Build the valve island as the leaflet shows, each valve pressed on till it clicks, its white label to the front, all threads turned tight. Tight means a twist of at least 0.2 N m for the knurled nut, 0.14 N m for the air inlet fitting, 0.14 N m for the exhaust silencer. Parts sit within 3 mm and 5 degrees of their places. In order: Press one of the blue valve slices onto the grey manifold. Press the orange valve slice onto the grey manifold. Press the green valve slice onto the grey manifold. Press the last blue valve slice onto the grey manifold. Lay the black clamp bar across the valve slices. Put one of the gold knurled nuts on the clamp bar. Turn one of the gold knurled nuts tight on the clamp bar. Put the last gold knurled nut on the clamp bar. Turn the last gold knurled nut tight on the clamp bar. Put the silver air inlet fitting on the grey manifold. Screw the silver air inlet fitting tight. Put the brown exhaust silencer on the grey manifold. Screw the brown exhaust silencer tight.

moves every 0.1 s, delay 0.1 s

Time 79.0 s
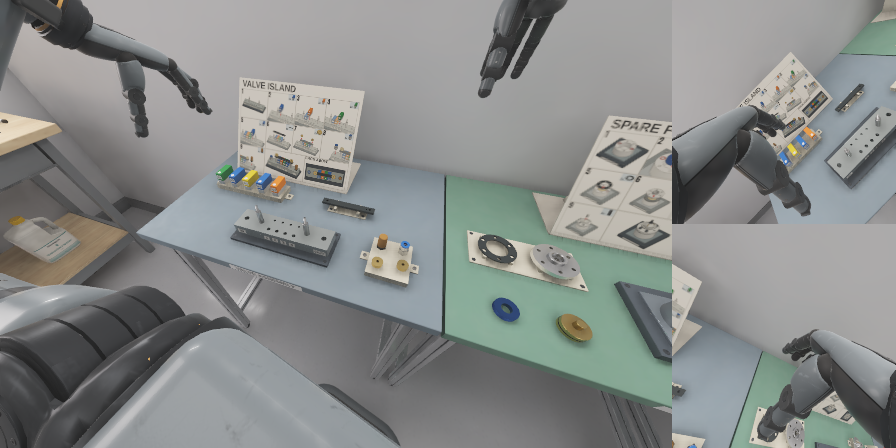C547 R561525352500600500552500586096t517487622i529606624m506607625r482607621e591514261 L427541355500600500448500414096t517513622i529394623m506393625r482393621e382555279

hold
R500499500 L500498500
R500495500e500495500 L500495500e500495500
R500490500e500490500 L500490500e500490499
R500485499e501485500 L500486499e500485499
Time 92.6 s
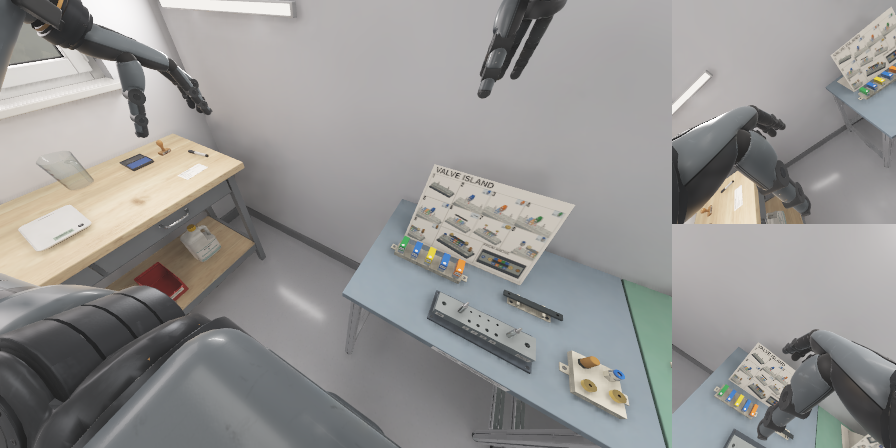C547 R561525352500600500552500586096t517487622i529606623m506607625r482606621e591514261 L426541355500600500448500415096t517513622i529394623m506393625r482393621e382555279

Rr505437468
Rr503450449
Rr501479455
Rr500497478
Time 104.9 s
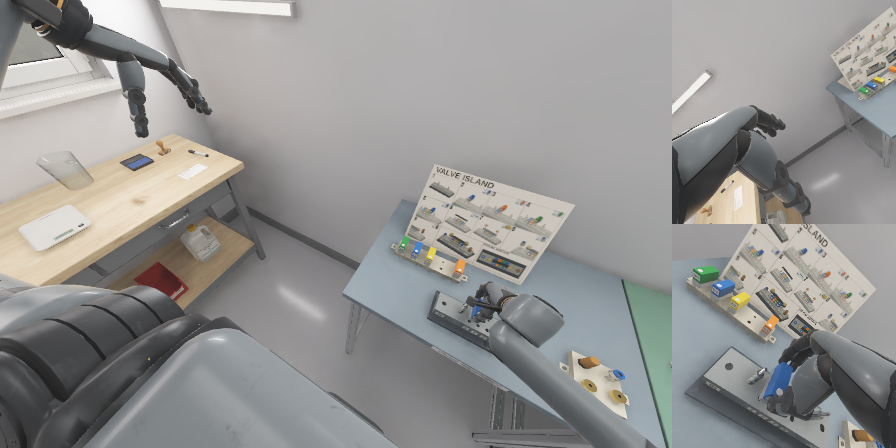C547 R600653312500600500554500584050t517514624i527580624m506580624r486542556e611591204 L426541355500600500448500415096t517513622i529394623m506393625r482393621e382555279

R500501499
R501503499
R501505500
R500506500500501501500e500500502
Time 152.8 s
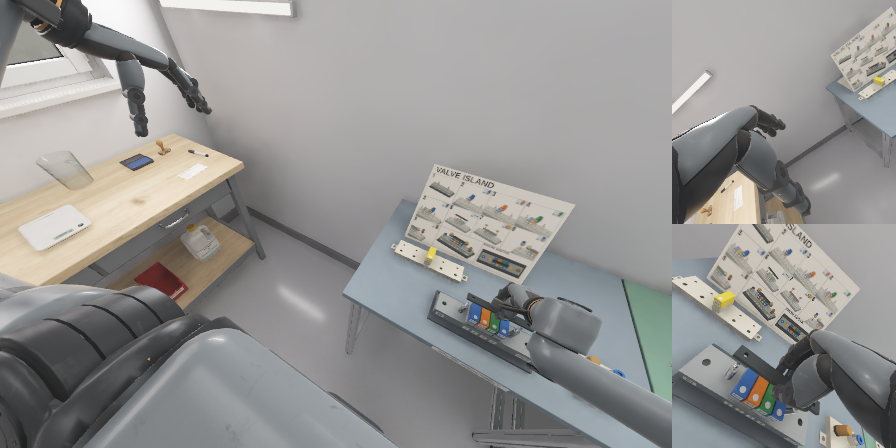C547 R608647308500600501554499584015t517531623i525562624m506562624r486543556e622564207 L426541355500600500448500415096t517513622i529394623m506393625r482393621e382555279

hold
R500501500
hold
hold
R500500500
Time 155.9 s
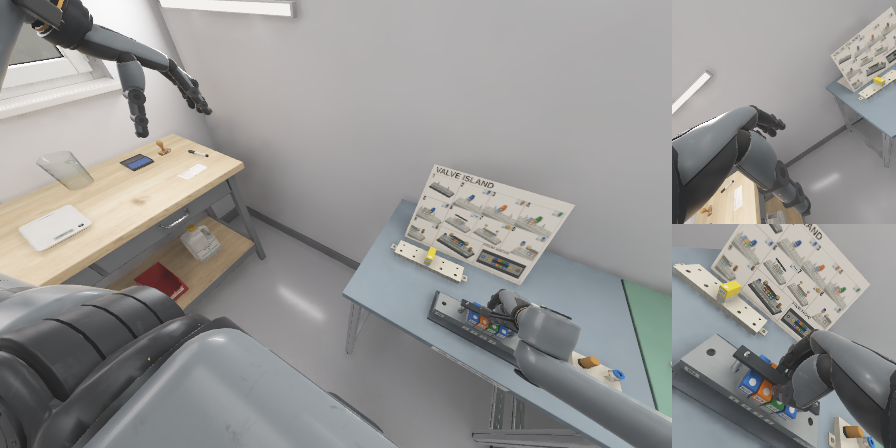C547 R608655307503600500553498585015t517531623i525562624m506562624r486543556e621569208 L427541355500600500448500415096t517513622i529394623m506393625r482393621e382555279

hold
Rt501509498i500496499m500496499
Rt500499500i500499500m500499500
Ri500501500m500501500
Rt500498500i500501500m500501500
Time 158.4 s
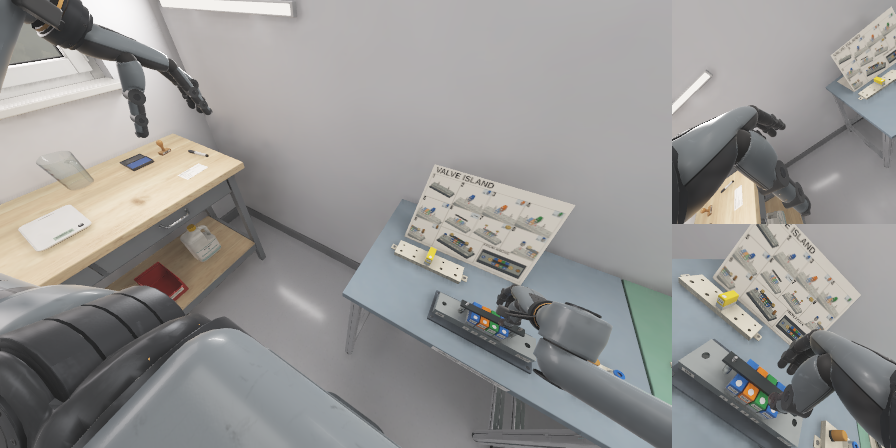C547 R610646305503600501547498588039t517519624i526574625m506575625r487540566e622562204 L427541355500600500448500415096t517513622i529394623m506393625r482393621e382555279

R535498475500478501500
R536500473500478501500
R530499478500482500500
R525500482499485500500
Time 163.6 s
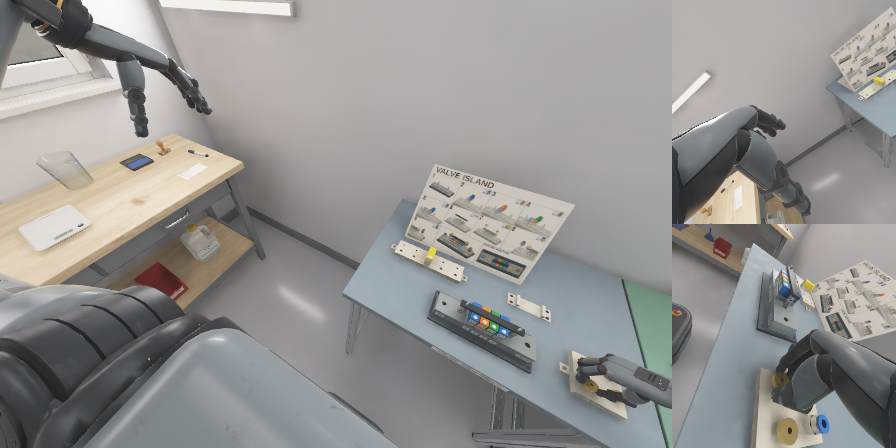C547 R658668270500600500447500585018t516528623i525564625m506561624r487540560e621567207 L426541355500600500448500415096t517513622i529394623m506393625r482393621e382555279

R498470502500498500500r500501498
R493464505500493500500
R487463509500487500500
R480467515500478500500t502513497i499492498r500501499
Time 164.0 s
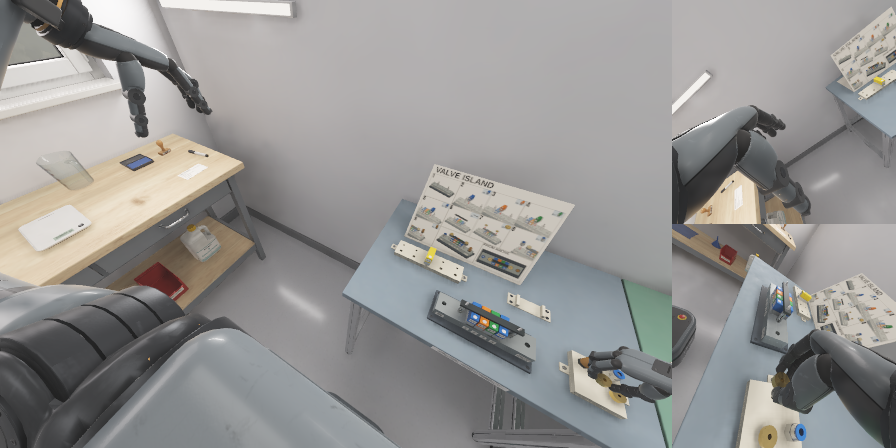C547 R656655271501600500441500581018t516528623i525564625m506561624r487541558e622559202 L426541355500600500448500415096t517513622i529394623m506393625r482393621e382555279

R472473520500470501500t502515496i499491497m500494497
R464483526499463501500t502517496i499490497m500493497r500501499
R458491530499457501500t502518495r500501499e499507537
R454496533499453500500i499490497e497509546
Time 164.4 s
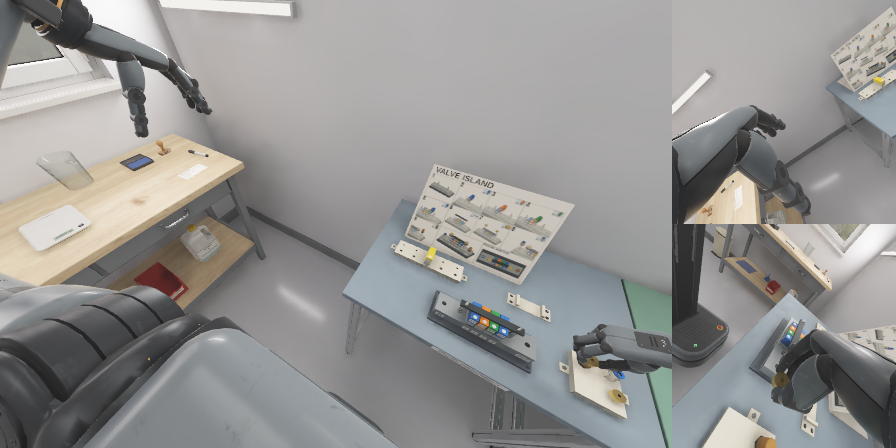C547 R644645281500600500411500545018t516528623i525563625m506561624r487542557e623556207 L426541355500600500448500415096t517513622i529394623m506393625r482393621e382555280

R454499534500451500500e493512550
R453500533500451500500e489512551
R453500533499451500500e484510553
R452500533499451500500e479508552
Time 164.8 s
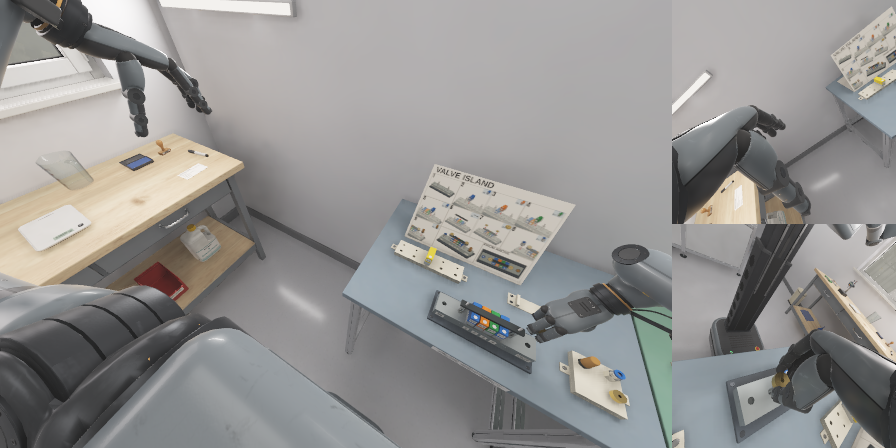C547 R624645294500600501403500475018t516528623i525563625m506561624r486543557e620561226 L426541355500600500448500415096t517513622i529394623m506393625r482393621e382555279

R453501532500452500500e476508550
R455501531500454500500e473506546
R458503528500458499500e472506542
R465503524500465499500e474504533
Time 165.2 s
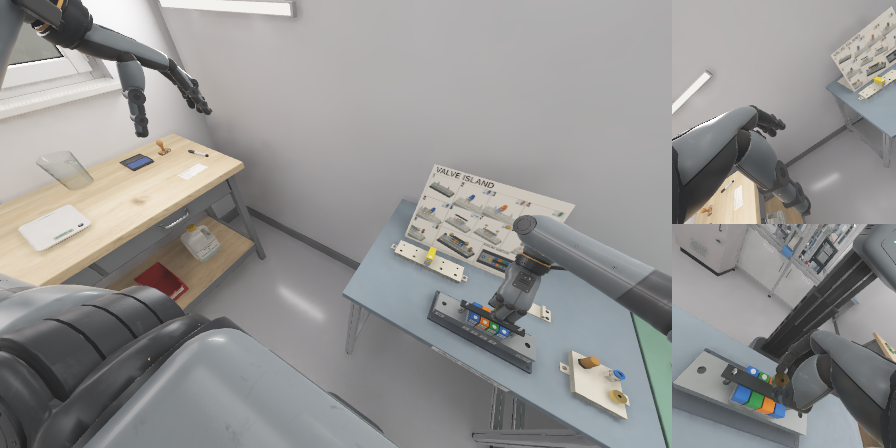C547 R605645308500600500442500418018t516528623i525563625m506561624r486543557e611564248 L426541355500600500448500414096t517513622i529394623m506393625r482393621e382555279

R473504519500472500500e477503525
R482504512500480500500
R489502507500488500500t503512497i499492497m500496498
R495501503501495500500
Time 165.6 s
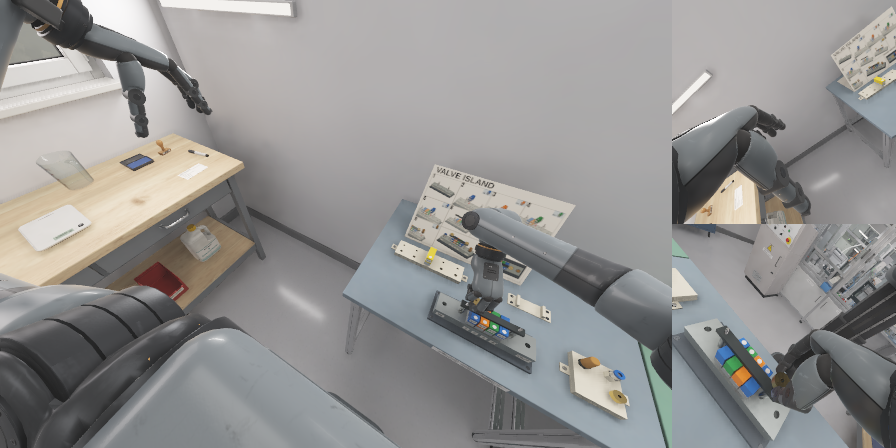C547 R595647315501600500476500403018t516528623i525563625m506561624r486543557e601565259 L427541355500600500448500415096t517513622i529394623m506393625r482393621e382555279

hold
hold
hold
R499501500
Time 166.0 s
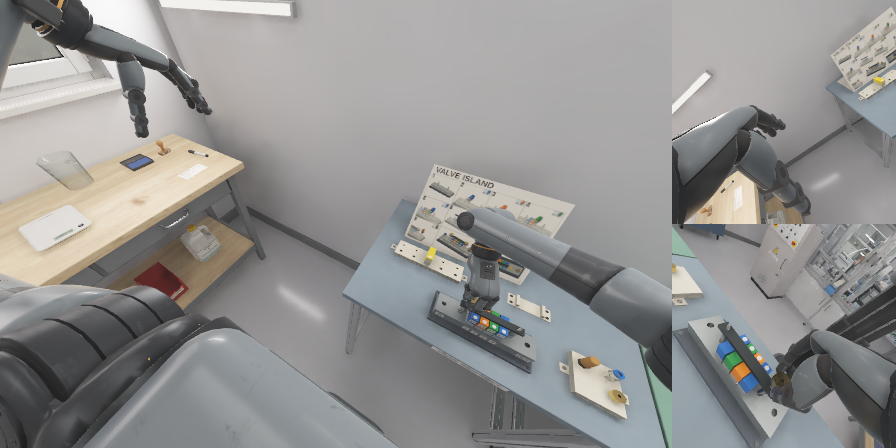C547 R594647316500600501479501402018t518528623i525564624m506561624r486543557e600566260 L426541355500600500448500415096t517513622i529394623m506393625r482393621e382555279

R499501500500500499500
R499502499
R499502499499500499500
R499504499
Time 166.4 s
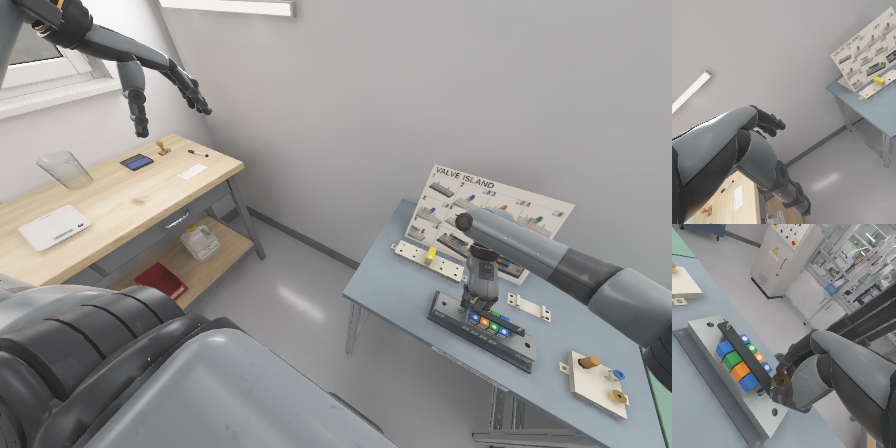C547 R594648316501600501479501402018t518528623i525564624m506561624r486543557e600566260 L426541355500600500448500415096t517513622i529394623m506393625r482393621e382555279

R499504499
R499505499500500499500t500512497m500496499
R499504500
R500504500
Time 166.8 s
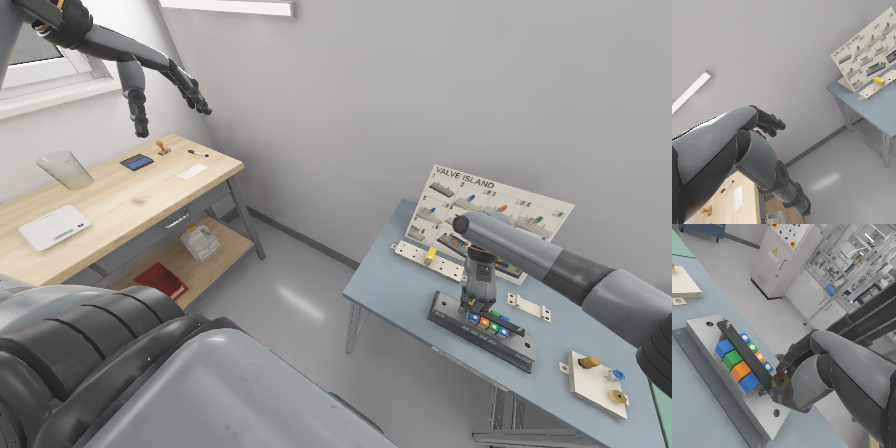C547 R593650315503600500479500402018t517528623i525564624m506561624r486543557e599567261 L426541355500600500448500415096t517513622i529394623m506393625r482393621e382555279

R500503500
hold
R500500500
hold
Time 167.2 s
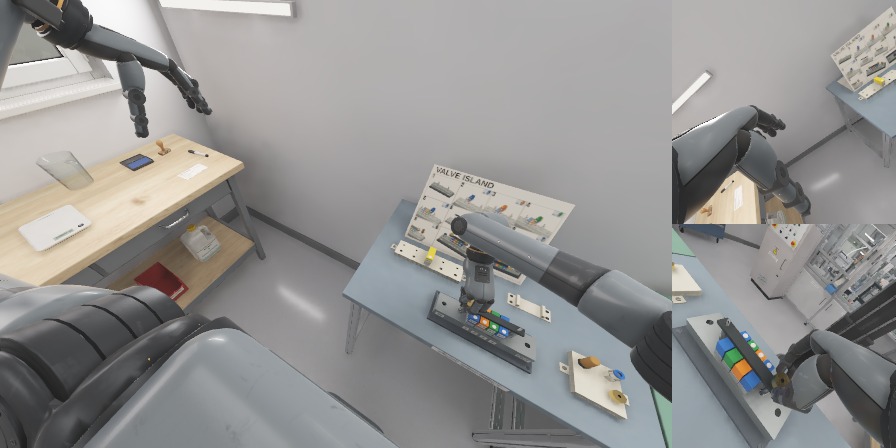C547 R593651316503600500479500402018t516528623i525563624m506561625r486543557e598568261 L426541355500600500448500415096t517513622i529394623m506393625r482393621e382555279

hold
R500501500
hold
R500501499
R500502499
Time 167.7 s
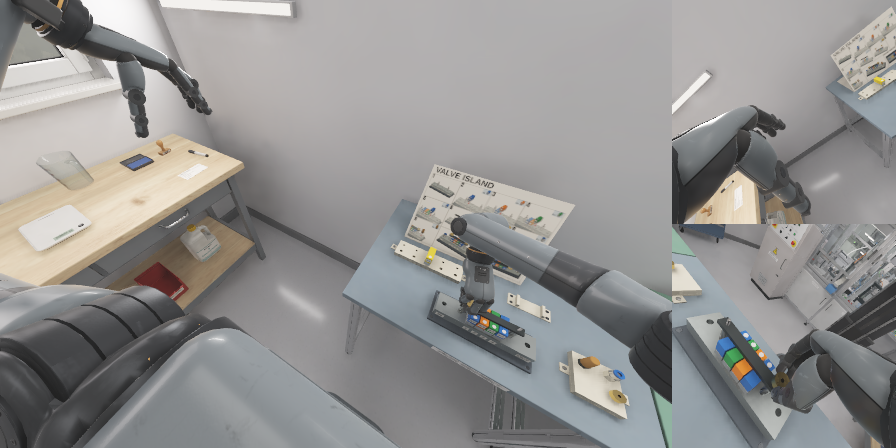C547 R593651316503600500479501402018t516528623i525563624m506561625r486543557e598568261 L426541355500600500448500415096t517513622i529394623m506393625r482393621e382555279

hold
R500502500t503513497
hold
R500502499i499491498
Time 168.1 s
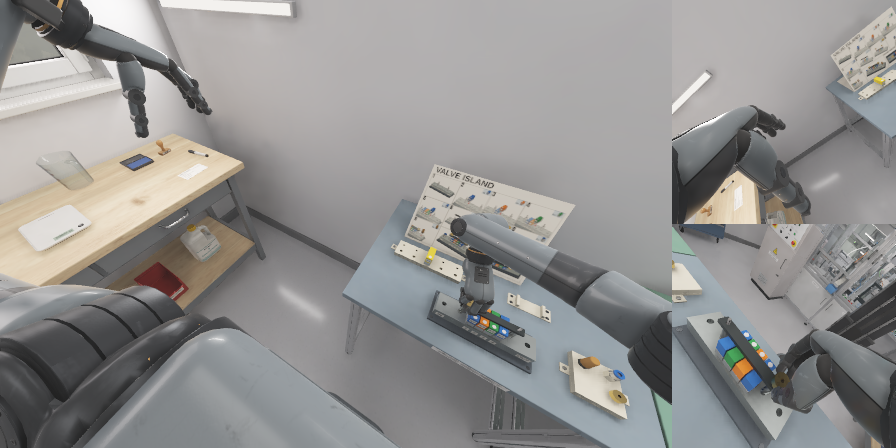C547 R593652316503600500479500402018t516528623i525563624m506561624r486543557e598568261 L426541355500600500448500415096t517513622i529394623m506393625r482393621e382555279

Rt503515496m500495498
R500502500t503517495i499490497
Rt503518495i499489497m500494498
hold
R500502500500504500500t503521494i499488496m500493497
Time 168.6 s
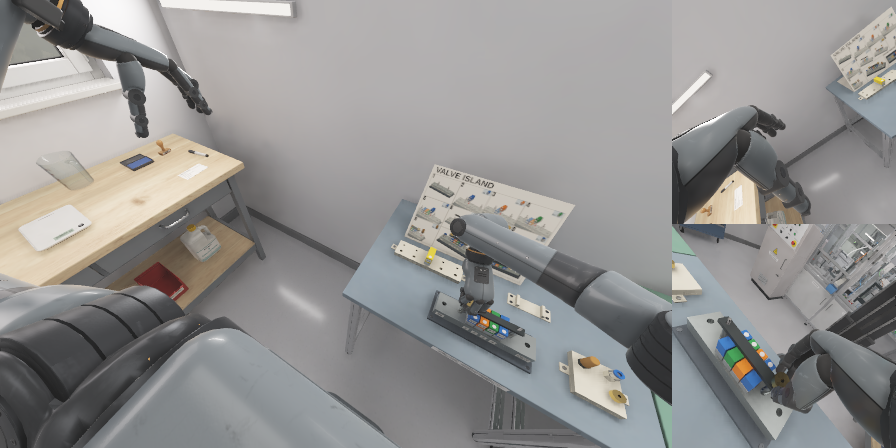C547 R593652316503600500479501402018t517528623i525563624m506560624r486543557e598569261 L427541355500600500448500415096t517513622i529394623m506393625r482393621e382555279

R500502500500524500500t503522493i499487495
R499502500500546501500t503523493e510503488
R499502500501558501500m500493497
R499502500501560501500
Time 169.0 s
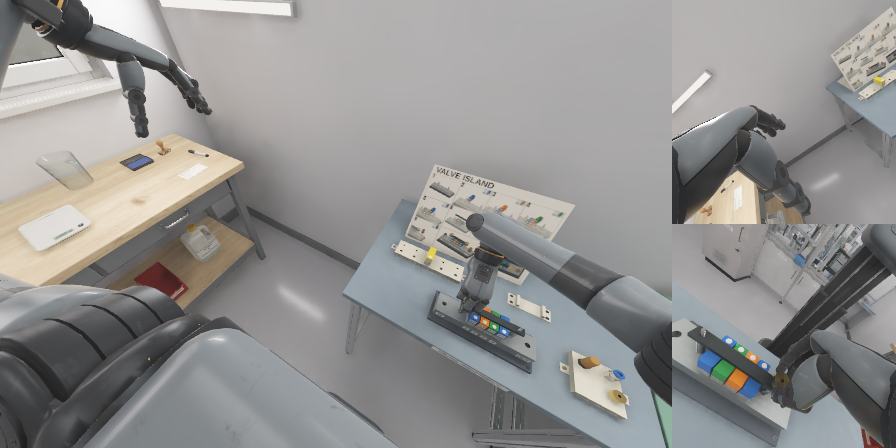C547 R593652316503600499439501421017t516528623i525563624m506560624r486543557e600569259 L426541355500600500448500414096t517513622i529394623m506393625r482393621e382555279

R500502500501560501500e530499461
R500502500500560501500
R500501500500561501500e529492451
R500501500501560502500t504518495i499490497m500495498
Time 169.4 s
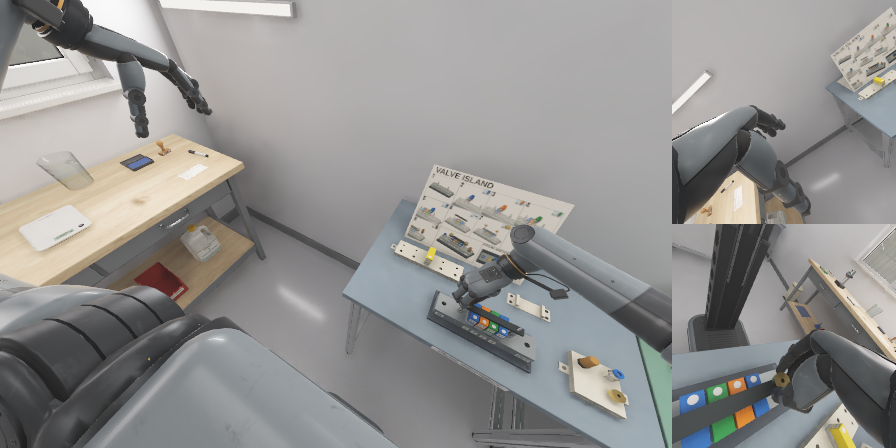C547 R593652316502600498400502497017t516528623i525562624m506560624r486543557e612569244 L426541355500600500448500415096t517513622i529394623m506393625r482393621e382556279

R500502500501555502500t501506499i500497499m500498499e520484455
R500502500501550501500t500499500i500501500m500501500
R499501500501538501500t500499500i500501500m500501500e509478480
R499501500501520501500t500498500i500502500m500502500
